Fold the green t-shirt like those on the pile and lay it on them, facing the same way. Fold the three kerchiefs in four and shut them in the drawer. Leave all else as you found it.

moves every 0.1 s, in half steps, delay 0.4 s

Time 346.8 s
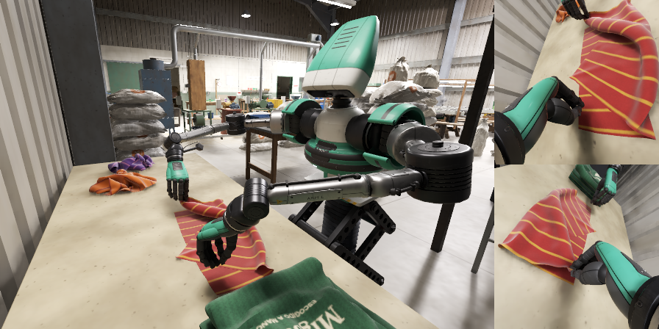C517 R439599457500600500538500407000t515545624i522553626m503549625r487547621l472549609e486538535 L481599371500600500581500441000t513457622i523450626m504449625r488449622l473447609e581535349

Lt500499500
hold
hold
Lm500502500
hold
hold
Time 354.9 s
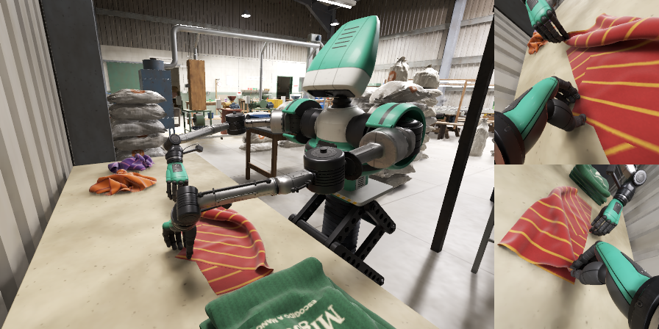C517 R439599457500600500538500407000t515545624i522553626m503549625r487547621l472549609e486538534 L455608395498600502547502412035t515477624i521426625m504428625r487427621l473425609e543546386

Li500507500m500505500r500505500l500505500
Lt499495500i500508499m500505500r500505500l500505500
Lt500494500i500508499m500505500r500505500l500505500
Li500507500m500505500r500505500l500505500
Lt500493500i500505500m500506500r500505500l500505500
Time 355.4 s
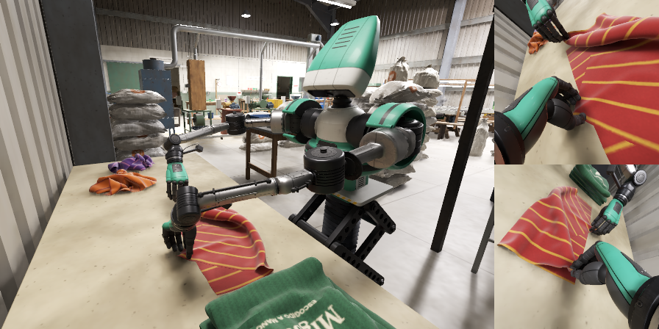C517 R439599456500600500538500407000t515545624i522553626m503549625r487547621l472549609e486538534 L455608394498600502547502412025t515474625i521432626m504435626r487434622l472432609e543546385

Lt500492499i500506500m500506500r500505500l500505500
Lt499491499i500507500m500506500r500505500l500505500
Lt500491499i500506500m500506500r500505500l500505500
Lt500493499i500507499m500506499r500505500l500505500
Lt500494499i500507498m500506499r500505500l500506500
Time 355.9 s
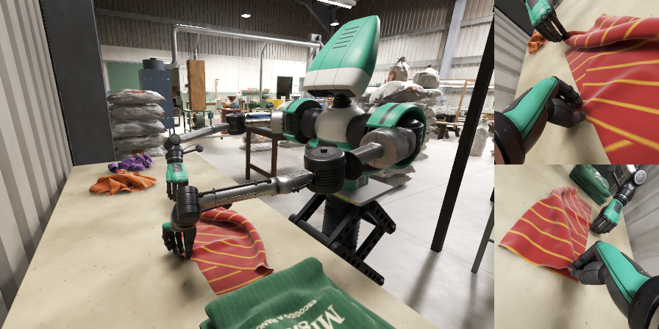C517 R439599456500600500538500407000t515545624i522553626m503549625r487547621l472549609e486537534 L455608394499600501547502412013t516470626i521442626m504443626r487442622l472440609e544545385

Lt500493499r500505500l500506500
Lt501489496i499507497m500503498r500504500
Lt503474489i498515494m501507496
Lt505462480i497522490m501511494
Lt506460478i497524488m501512493
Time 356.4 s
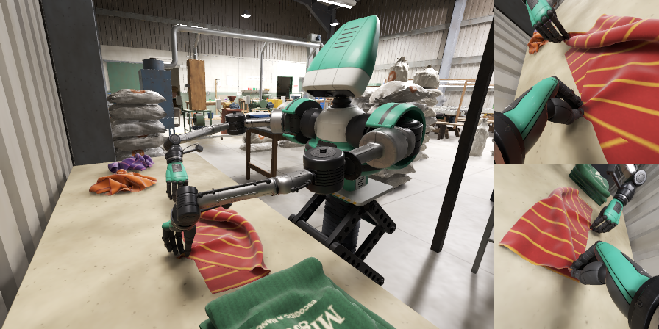C517 R439599457500600500538500407000t515545624i522553626m503549625r487547621l472549609e486537534 L455608394498600502547502412000t515463625i521449626m504450626r487450622l472448609e543546386

hold
Lm502511494
hold
hold
hold
